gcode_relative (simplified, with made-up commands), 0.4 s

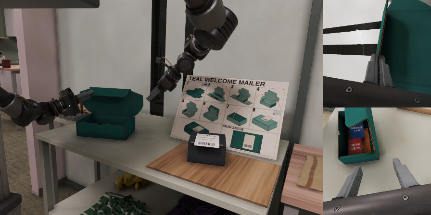R 611 -195 178, 14 69 -71, 98 0 19, 60. L 571 68 178, 62 -71 34, 49 0 -87, 2. Base. Camera -385 -404 350, 96 16 -22, 17 -99 3

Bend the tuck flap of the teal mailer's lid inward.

T1 G91 G1 X0.2 Y0.3 Z0.1
T2 G91 G1 X-10.6 Y-0.6 Z19.0 A-0.4 B29.9 C-0.2 S0.0
